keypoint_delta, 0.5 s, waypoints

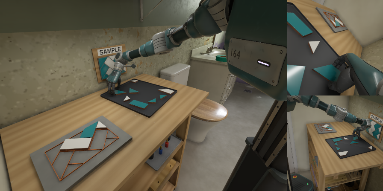R -193 403 787, -8 100 3, -41 0 -91, 46, tips 15 16 125, 23 76 126, 6 76 125, -10 40 65, -22 39 59. Base. Camera 424, -1 49 87, 100 1 0

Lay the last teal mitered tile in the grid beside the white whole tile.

R497470491495499484506499515t500513498i500492498m500492498r500500494l501500495 B500500500
